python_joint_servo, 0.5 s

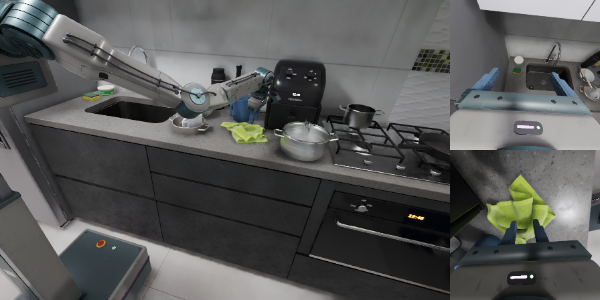R joints 39 49 48 45 -95 78, 589 -718 1003, 12 11 -99, -95 31 -8, 35. L joints 34 137 125 118 -47 33, 425 390 1566, 82 0 -58, 0 -100 0, 110. Torso joints 874. Camera -368 -835 1411, 82 22 -52, 28 -96 3
right.servo_j([0.689, 0.852, 0.842, 0.785, -1.652, 1.368])
right.gripper.move(0.035)
left.servo_j([0.588, 2.386, 2.185, 2.064, -0.817, 0.574])
left.gripper.move(0.110)
torso.move(0.874)

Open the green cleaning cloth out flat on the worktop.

right.servo_j([0.559, 0.880, 1.025, 0.757, -1.738, 1.082])
